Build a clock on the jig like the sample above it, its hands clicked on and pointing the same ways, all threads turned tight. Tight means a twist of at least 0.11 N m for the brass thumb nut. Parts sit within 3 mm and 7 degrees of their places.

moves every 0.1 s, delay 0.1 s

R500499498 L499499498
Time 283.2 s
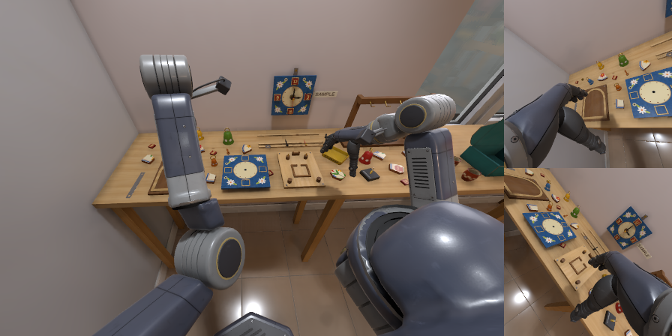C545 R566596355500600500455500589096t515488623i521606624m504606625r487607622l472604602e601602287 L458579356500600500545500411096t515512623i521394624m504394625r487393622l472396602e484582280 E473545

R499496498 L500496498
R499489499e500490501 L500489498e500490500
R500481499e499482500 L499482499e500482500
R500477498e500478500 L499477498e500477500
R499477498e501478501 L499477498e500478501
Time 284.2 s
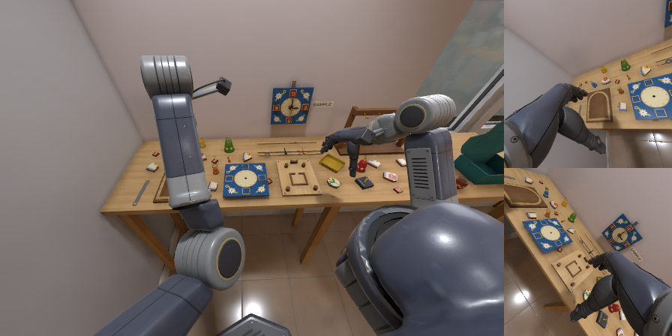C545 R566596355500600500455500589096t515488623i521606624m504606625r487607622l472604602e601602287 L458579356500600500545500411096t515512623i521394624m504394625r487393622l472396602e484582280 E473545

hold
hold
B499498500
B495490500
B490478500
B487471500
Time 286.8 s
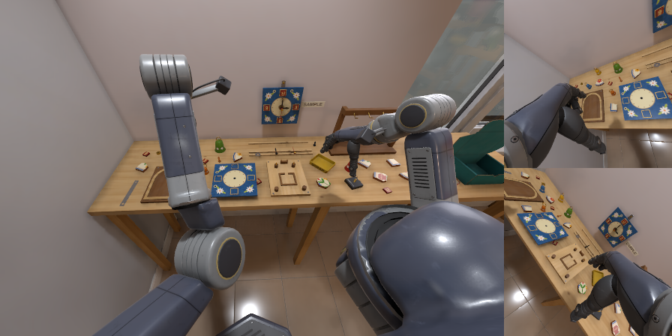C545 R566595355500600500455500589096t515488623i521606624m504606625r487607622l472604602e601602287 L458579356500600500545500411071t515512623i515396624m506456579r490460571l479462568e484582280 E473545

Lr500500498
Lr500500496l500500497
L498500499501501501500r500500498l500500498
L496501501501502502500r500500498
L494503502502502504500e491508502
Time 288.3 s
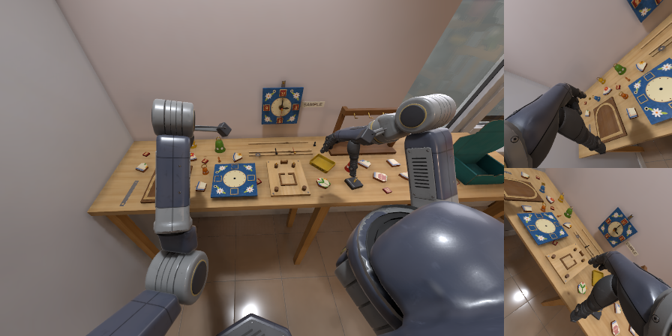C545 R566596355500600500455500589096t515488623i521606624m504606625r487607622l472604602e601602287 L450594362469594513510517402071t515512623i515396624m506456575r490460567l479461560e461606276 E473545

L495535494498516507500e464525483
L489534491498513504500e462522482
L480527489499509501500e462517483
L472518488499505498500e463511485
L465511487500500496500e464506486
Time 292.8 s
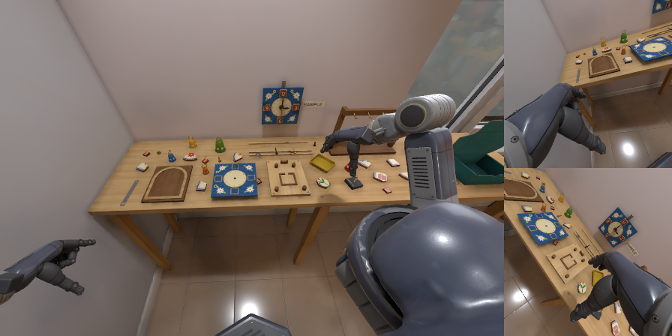C545 R567595355500600500455500589096t515488623i521606624m504603626r487606622l472604602e602602288 L396625291530594515530506405071t515512623i515396624m506456575r490460567l478461560e409620195 E473545

Ri495500500m502442464r502438474l505451500
Rm502455454r502444453l507437475
Ri498500500m502479465r503468451l505456455
Rl503483458
Rm500498493r500499490l500499479
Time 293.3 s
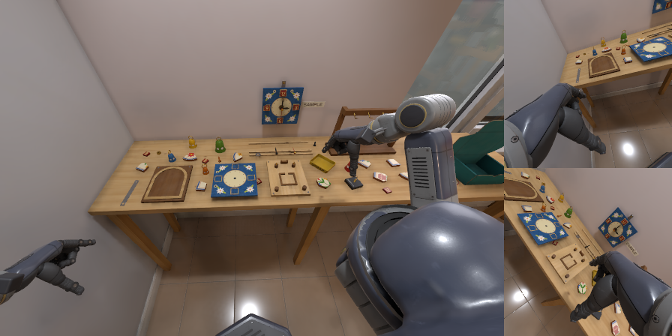C545 R567595355500600500455500589072t515488623i516605624m506544579r490539572l478538567e602602288 L396625291530594515530506405071t515512623i515396624m506456575r490460567l478461560e409620196 E473545

Rm500500495l501500496
Rr501500498l501500498 E507503
E529511
Rr500500498 E560522
E585532
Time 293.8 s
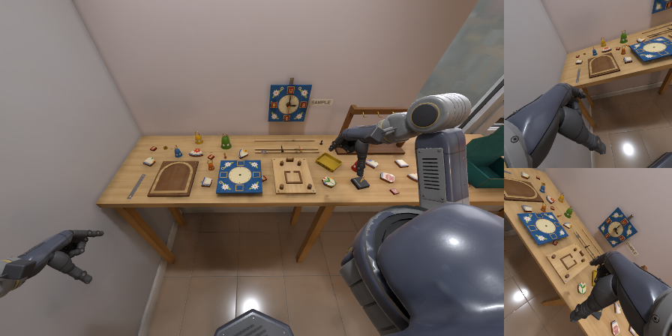C547 R575595351500600500461500592072t515488623i516605624m506544574r491539568l479538560e605601281 L400625298531594513524506403071t515512623i515396624m506456575r490460567l479461560e407619202 E477546

Rr500501499 E591534
E574528
Rr500501499
hold
hold
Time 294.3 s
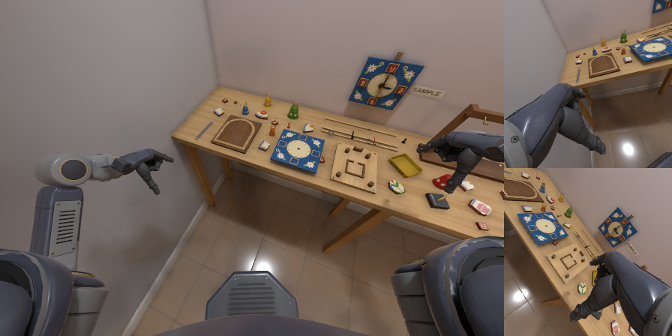C555 R615592316500600500499500600072t515488623i516605624m506544574r490540567l479539560e617599240 L434622334534594500485506401071t515512623i515396624m506456575r490460567l479461560e403617243 E499555

hold
hold
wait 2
R494508505500504500500t500506502i500494502 Lt500494501i500507501
R487517513500507500500t500512501i500489501 Lt500488501i500512501
R481523519500510500500i500488501 Lt500487501i500512500
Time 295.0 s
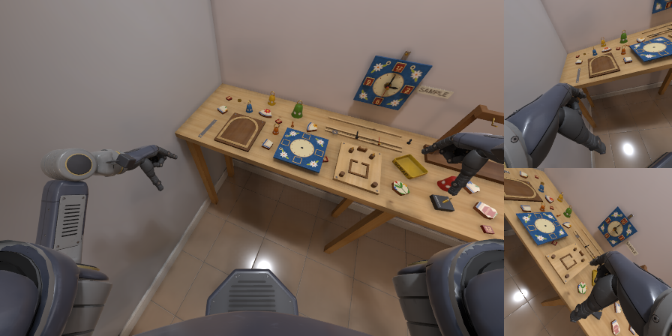C555 R615594317500600500502500600071t515489623i516604624m506544574r490540567l479539560e616600240 L434622334534594500484506401069t515511623i515398625m506456575r490460567l478461560e403617243 E500555

R478527523500513500500t500511499i500489496 Lt500489498i500506499
R476531526501514500500t500509495i500488489 Lt500489492i500508489
R475532526501514499500t500511489i500487483 Lt500487484i500512482
R474532526500514499500t501512484i501489486e487514516 Lt501489485
R475532526500514500500t501510486i501490492 Lt501489489i501509491
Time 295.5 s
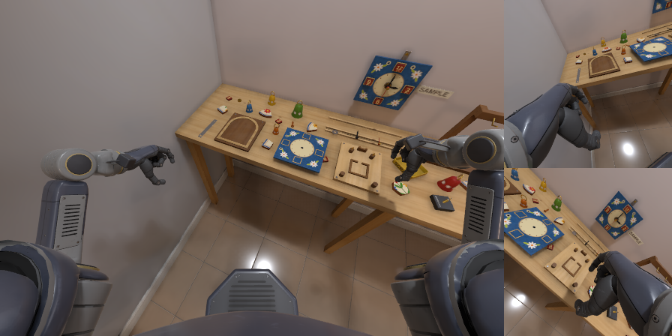C555 R601611331500600500528500596037t516510617i516579612m506544574r490540567l479539560e608610249 L434622334534594500484506401034t516487614i515421612m506456575r490460567l479461560e403617243 E500555

R477530525501514500500t501511492i501495498 Lt500494497i500500501r500500499
R479528523501513500500t500508497i500495500 Lt500489497i501510497m500500498r500500498l500500498
R482523518500510499500t499502499i500496499r500500499l500501499 Lt501496499i501505499m500500499r500500499l501500500
R487517513500507499500t500506498i502489496m500500498r500500497l500500498 Li500502499m500500501
R493508506501504500500t500501500i500499500m501500500r500500499l500500499 Li500500501m500500501r500500501l500500501
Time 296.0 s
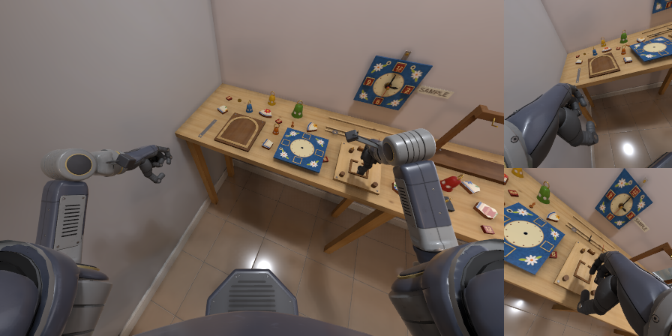C555 R590626344500600500549500587020t516522606i517570607m506544574r490540566l479539560e601615258 L434622334534594500484506401017t517476606i517430607m506456573r490460565l479461559e403617243 E500555

R498502501m500500501
Rt501499501r500500501l500500501 Lt499498499i501507498m500500499r500500499
Lt500490497i502513495m500500497r500500497l501500498
Lt500500501i500499500m500501500r500499500l501500500
Lm500500501r500500501
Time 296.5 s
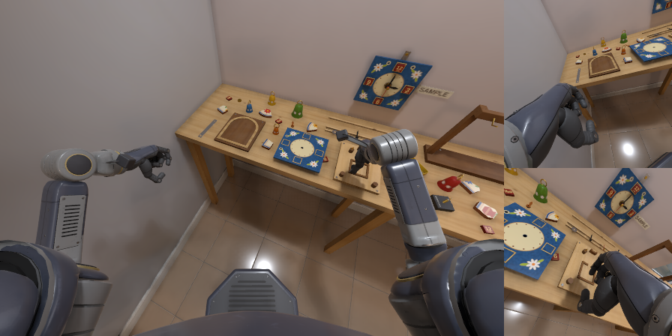C555 R589628345500600500551500586018t517524606i517570607m506543575r490540566l479539559e600616258 L434622334534594500484506401010t517471604i518438605m506456572r490460564l479461558e403617243 E500555

R501499498 Ll500500501
hold
R501499498
hold
hold
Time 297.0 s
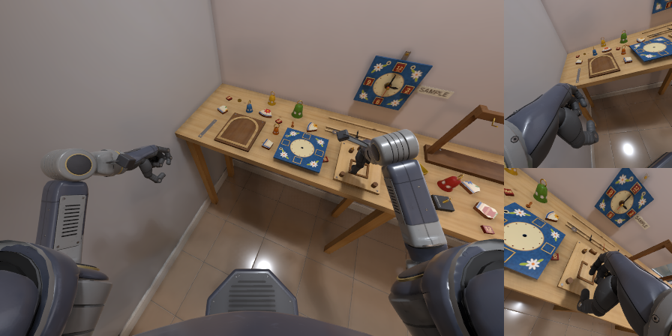C555 R589628345500600500551500586018t517524606i517570607m506543575r490540566l479539560e600616258 L434622334534594500484506401018t517476607i517430607m506456574r490460566l479461559e403617243 E500555

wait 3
R500499499
hold
hold
B500499499
B504494491
B512485477
B520474462
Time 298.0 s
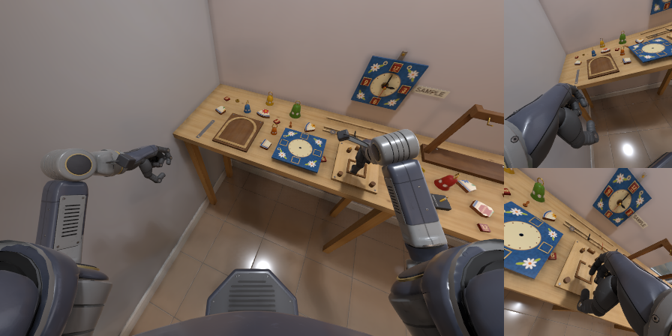C555 R590627345501600501551499586018t517524606i517570607m506543575r490540566l479539560e602616259 L435622335535594501484507401018t517476607i517430607m506456574r490460566l479461559e405617245 E500555

B526465449
B530458439
B532454433
B533453431
B532455434
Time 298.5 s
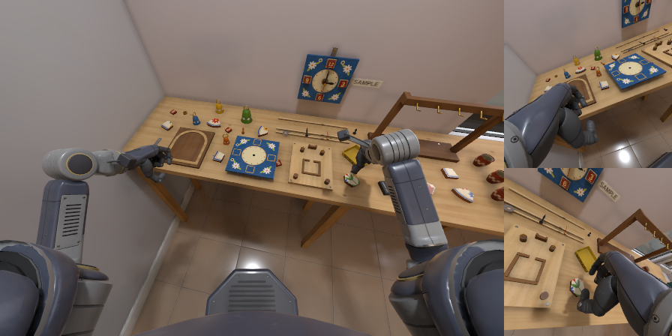C555 R589628344500600500551500586018t517524606i517570607m506543575r490540566l479539560e600616257 L434622334534594500484506401018t517476607i517430607m506456574r490460566l479461559e403617242 E500555

B528460441
B523468451
B517477465
B510487480
L496500497
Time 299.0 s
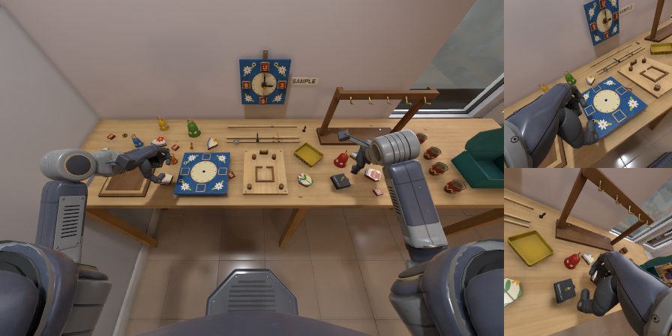C555 R588628344499600500551500586018t517524606i517570607m506543575r490540566l479539560e598616256 L433622333534594500484506401018t517476607i517430607m506456574r490460566l479461559e401617242 E500555

hold
hold
hold
hold
hold
